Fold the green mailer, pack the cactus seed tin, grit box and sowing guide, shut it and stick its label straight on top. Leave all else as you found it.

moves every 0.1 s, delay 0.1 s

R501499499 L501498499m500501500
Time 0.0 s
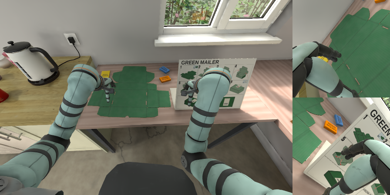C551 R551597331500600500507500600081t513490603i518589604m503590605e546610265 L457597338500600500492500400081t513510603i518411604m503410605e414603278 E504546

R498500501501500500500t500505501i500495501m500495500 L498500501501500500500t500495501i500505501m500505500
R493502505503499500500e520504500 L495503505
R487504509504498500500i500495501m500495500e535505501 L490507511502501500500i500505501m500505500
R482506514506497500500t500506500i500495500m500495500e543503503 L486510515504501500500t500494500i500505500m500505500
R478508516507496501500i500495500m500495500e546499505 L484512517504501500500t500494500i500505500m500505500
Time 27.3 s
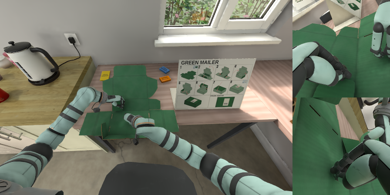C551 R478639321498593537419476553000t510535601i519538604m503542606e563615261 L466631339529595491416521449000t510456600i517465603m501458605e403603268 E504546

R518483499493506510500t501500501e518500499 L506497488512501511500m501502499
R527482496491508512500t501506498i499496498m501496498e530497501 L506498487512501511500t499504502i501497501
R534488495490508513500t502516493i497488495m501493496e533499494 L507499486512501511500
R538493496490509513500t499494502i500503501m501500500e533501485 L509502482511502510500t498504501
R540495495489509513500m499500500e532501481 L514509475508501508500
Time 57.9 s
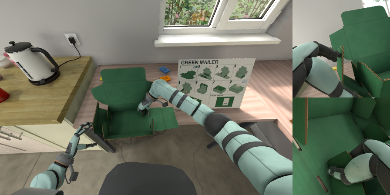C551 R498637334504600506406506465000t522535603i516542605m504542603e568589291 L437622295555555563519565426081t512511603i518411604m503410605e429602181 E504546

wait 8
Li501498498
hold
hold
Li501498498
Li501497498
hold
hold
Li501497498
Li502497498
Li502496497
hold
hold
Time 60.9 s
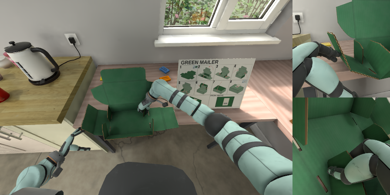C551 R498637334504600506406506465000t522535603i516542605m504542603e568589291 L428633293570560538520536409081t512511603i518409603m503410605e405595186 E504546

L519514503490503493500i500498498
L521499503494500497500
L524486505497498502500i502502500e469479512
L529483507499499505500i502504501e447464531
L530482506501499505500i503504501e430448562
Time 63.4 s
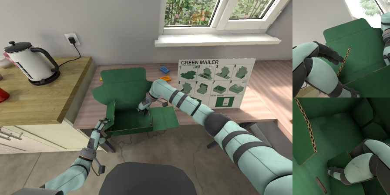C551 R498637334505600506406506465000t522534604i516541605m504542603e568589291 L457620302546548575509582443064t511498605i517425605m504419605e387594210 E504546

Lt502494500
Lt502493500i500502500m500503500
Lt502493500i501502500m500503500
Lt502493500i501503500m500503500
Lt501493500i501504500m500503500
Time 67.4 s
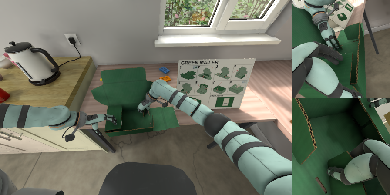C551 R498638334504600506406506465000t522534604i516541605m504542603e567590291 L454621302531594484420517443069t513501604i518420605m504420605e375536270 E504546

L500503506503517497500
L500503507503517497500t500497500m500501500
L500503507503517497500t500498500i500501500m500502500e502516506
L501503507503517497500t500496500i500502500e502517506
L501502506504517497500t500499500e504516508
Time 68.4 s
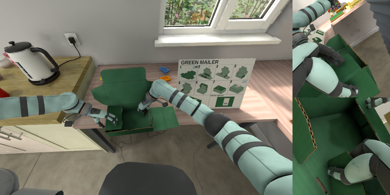C551 R498637334504600506406506465000t522533604i516541605m504542603e567590291 L453624307526594479404524489048t513488605i518429606m504425605e377548274 E504546

L504505501500500505500t499505500i500499500m499506501
L505507501501500506500t499504500i500499500
L504511502501500507500t499499500i500503500m499500500
L503514502502500508500t500492499i500507499m500501500
L502518502503499511500m500501500
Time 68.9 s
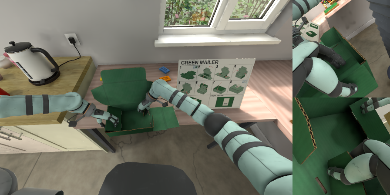C551 R498637334504600506406506465000t522533604i516541605m504542603e567589291 L454628308516597480402514490042t513487604i517436605m503430605e379548278 E504546

L501521502503499511500
L501522501502500508500t499492499i500502500m500501499
L501519501502500505500t499492499i500503500m500502499
Lt500492499i500504500m500502500
L501504500t500491499i500505500m500502500
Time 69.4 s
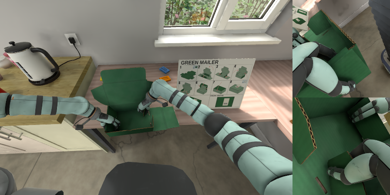C551 R498637334504600506406506465000t522533604i516541605m504542603e567589291 L453637308502599485401500489033t513482604i518441604m503432604e382549283 E504546

L500502500t500490498i500505499m500503500
L500502500t500489498i500506499m500503500
L500502500t500488498i500506499m500504500
L500502500t500488498i499507499
L500501500t500487497i499508498m500503499
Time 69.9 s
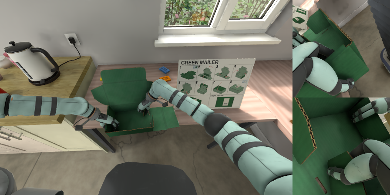C551 R498637334504600506406506465000t522533604i516541605m504542603e567589291 L452637308502599485401500489024t514477603i518445604m503437605e382549283 E504546

L500501500t500487497i499509498m500504500
L500501501t501486496i500509497m500504499
L500501501t501486496i500510497m500504499
L500501500t501486495i500511496m500503499
L500501500t501486496i499513496m500503500
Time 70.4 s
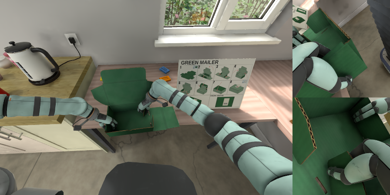C551 R498638334504600506406506465000t522533604i516541605m504542603e567589291 L451637308502599485401500489014t514471602i518447604m503442603e382549282 E504546

Lt501486495i499514495m500503500
Lt501485495i499516495m500503500
Lt501483494i500518493m500504499
Lt501482493i500519493
Lt502480492i500520492m500504499
hold
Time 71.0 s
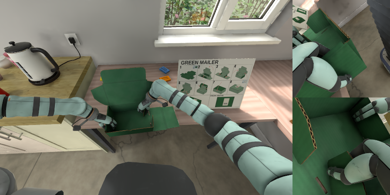C551 R498638334504600506406506465000t522533604i516541605m504542603e567589291 L450637308502599485401500489011t513470603i518447605m503445603e381549281 E504546

Lt502478490i498521491m500504498
hold
hold
L501500500500501496500
L501499500500500492500
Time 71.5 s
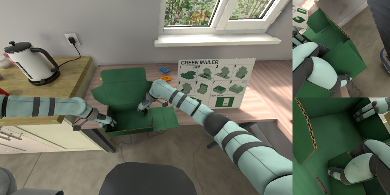C551 R498638334504600506406506465000t522533604i516541605m504542603e567589291 L450637308502599485401500489010t514469603i518448605m503446603e381549281 E504546

L500499500501500491500
L500498500501500491500
L501498500501500494500
hold
hold
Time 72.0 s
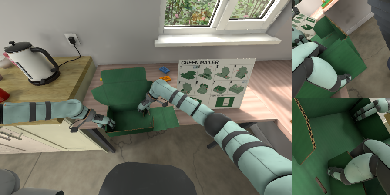C551 R498637334505600506406506465000t523533604i516541605m504542603e568589291 L450637308515598486402514489008t514468602i517449605m503447603e378553276 E504546

Lt501485494i499516494
Lt500495499i500505499m500501500
Lt500501500i500499500m500499500
Lt500501500i501499500m500498500
Lt500501499i500498499m500498500
Lt500501499m500498500
Li500498500m500499500
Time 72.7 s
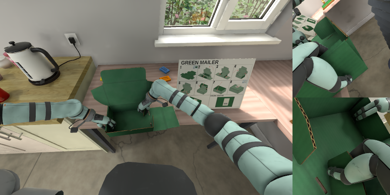C551 R498638334504600506406506465000t522533604i516541605m504542603e568589291 L451637308516598486402514489013t513471603i518447605m503445603e378553276 E504546

Lm500502500
L501499501500500501500m500503500
L503500502499500504500t500499500
L505502503499500506500
L506502505499500508500
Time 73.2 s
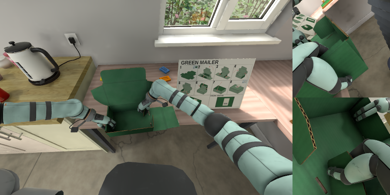C551 R498638334505600506406506465000t522533604i516541605m504542603e567589291 L451637308513598486401512489014t513473602i518445605m503447603e379553277 E504546

L505502505499500508500t499505501i500501500m500498502e510491516
Lt498499501i500503500m500497502
L501501502t499490498i500507498m500500501
L498500501t500480494i500512496m500504498
L498500500t500479493i500511496m500505498
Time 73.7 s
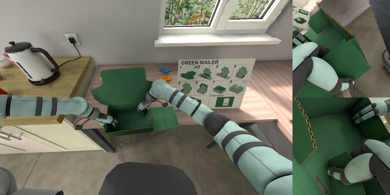C551 R498638334504600506406506465000t522533604i516541605m504542603e567589291 L452638309504599485401502489017t515476604i518448605m503446605e382550282 E504546

L499500501t501478491i499510496m501505498
L499499501t501478490i499512495m501504499
Lt501476490i499514494m500505499
L501499501i499515493m500505498
Li499515494m500505499
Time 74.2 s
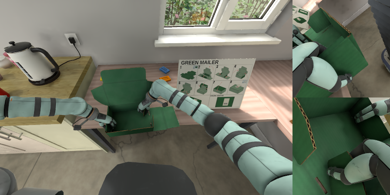C551 R498638334505600506406506465000t522533604i516541605m504542603e568589291 L451638309504599485401502489005t515469603i517453603m504452603e381550281 E504546

Lt502478490
Li503515494
Li503515493
hold
hold
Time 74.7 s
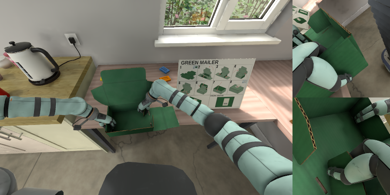C551 R498638334504600506406506465000t522533604i516541605m504542603e567589291 L451638309504599485401502489004t515469603i518453604m504453603e381550281 E504546

hold
R501505500
R500500499
R499500499500502500500 L499499503500501501500
R499500499500504500500 L496499506500503500500
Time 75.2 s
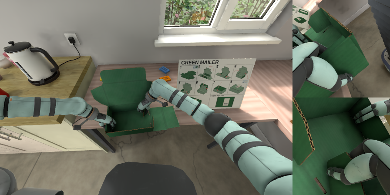C551 R498637333505600506406507466000t522533604i516541605m504542603e568589290 L450638309504599485401502489004t515470603i519454604m504453603e381550281 E504546

R498500498500506500500 L494499509500506500500
R497501498500507500500 L493499510500507500500
R497501498500506500500 L494499509501506500500
R498501498500504500500t496510497i500495498 L495499507500505500500
R499503498500503500500t498503499i500498499 L498500505495503501500
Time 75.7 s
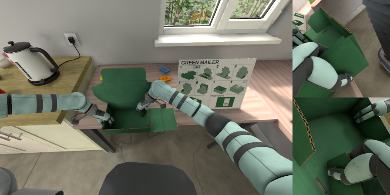C551 R497637333506600506403507475000t522533604i516541605m504542603e568590289 L447638313502599484400502499004t515470603i519454604m504453603e382551281 E504546

R500506498t500499500i500501500m500501500 L501500503490502501500
R500508499i500502501m500502500 L502500502488501501500
R501509499t499500499i500504501m500503500 L502500502487501501500
R501509500t499499499i500506501m500503500 L502500502487502501500e511513510
R501507500t497496500i500506500m500506501 L501501501487501501500
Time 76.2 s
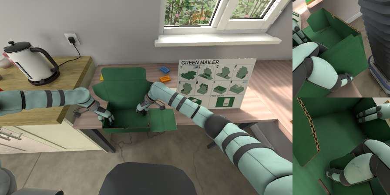C551 R496639333506600505403507477000t523529604i516540605m504544603e568591289 L447638314500594466400501503004t515470603i519454604m504453603e387554286 E504546

R502507500t493493500i500518500m500507501 L501501501487501501500e512517509
Rt491493501i501520500m500507502 L501502502487501501500t501482493i498511495e512519507
Rt490493501i501521500 L501505501490500501500t501493498i499504499m500501500
Rt489493501i502517501m500504502 L501508501493500500500t501500500i501499500m500499500e507515503
Rt493499500i501509502 L501510501t502500499i501498500m500498500e506516502
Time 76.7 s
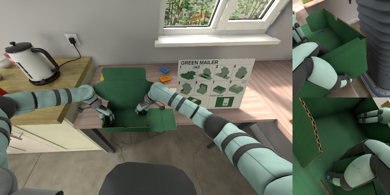C551 R496640334506600506403507477013t518525604i517551602m504550604e567591290 L446638316498589454400500504005t513472604i517454604m504454603e390561290 E504546

Rt496505499i500500502m500501501 L500511500t502500499i501497500m500497500e506515502
R502506502499500500500t499511497i500495501m500499500 Lt501500499i501497500m500497500
Rt501513497i500493501 L499509500
R502507503 L499502500i500499500e505508502
Rt500507498 L499495500e502507499
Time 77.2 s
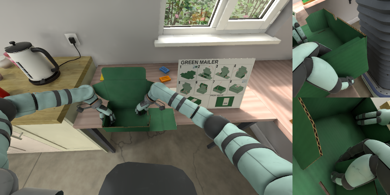C551 R495639333505600505403506477008t514531603i517553603m504550604e567591290 L447638316498589455400500505012t514475604i519450604m504450603e390563290 E504546

Rm500499500 L500495500
Rt500505498i500497500 L500497500
Rt499504499i500498500 Lt500501500i500498500m500499501
Rt499502500i500499501m500501501 Lt499501501i500497501m500497502
Rt499501500i499500501 Li499497501m500496502
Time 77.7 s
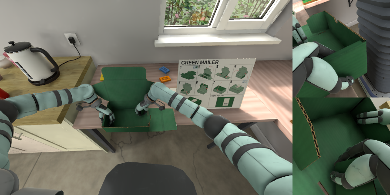C551 R495639333505600504403506477008t514530603i518553604m504549604e567591289 L447636315498586450400500504013t515475603i519449604m504450603e390564288 E504546

Rt499500500 Lt498501501i499497501
Rt499499500i500501501m500501500 L501499499
Rt499499500i500502501m500502500 L502498498
Rt499498500
hold
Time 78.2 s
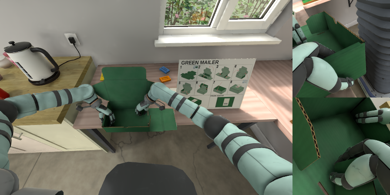C551 R495639333505600505403506477010t514528604i518552604m504550604e568591289 L447636314498586449400500505017t513476605i518446605m504446605e390564288 E504546

Rt499501500i500502501 L501499500
Rt499504499i500500501m500499500
R505506502501501499500t499506499i499498501 Lt500496500i500501500m500502500
R505498501501504500500 L501500500t500494500i500504500m500504500
R505487501502508500500t499503499i500499500 L501501500
R504471498502512502500t500500499 L501501499t500495500i500504500m500504500
R505459494502515504500t500499500e522497498 L500501498t500495500i500504500m500504500
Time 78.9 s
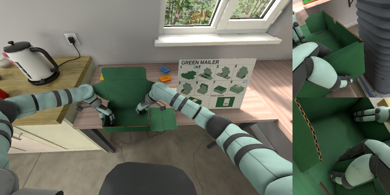C551 R496637332505600505402506483008t514531603i517553605m504550604e571591287 L447636314498586449400500504010t513471605i518449605m504449605e390564287 E504546

R508459491502517505500t499499500i500499499m500501500e523498496 Lt500495500i500499500m500499500
R512466490500517505500e524499494 Lt500496498i500501499m500501499
R517479489497516505500t500498500i500502500m500502500 Lt501488496i500506498m500503499
R521489489496516506500t500497500i500503500m500503500 Lt502482492i499512496m500506498
R523496488495515507500t499490501i500509501m500510501 Lt502480491i499512495m500507497
